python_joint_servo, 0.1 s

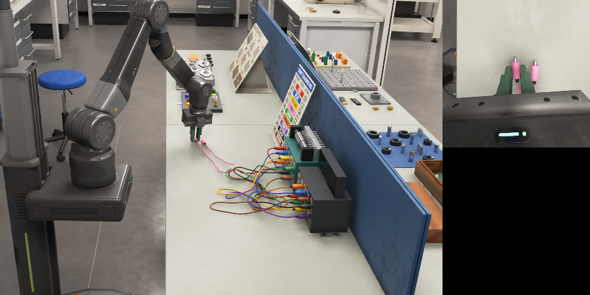R joints -54 48 87 14 40 -68, 384 405 887, -7 17 -98, 93 37 0, 13. Torso joints 507. Base. Camera 420 -1662 1786, 3 91 -41, 100 -2 3
arm.servo_j([-0.950, 0.845, 1.518, 0.246, 0.692, -1.181])
arm.gripper.move(0.013)
torso.move(0.507)
base.move(0.000, 0.000, 0.000)

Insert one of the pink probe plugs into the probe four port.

arm.servo_j([-0.904, 0.775, 1.533, 0.223, 0.736, -1.089])
arm.gripper.move(0.000)
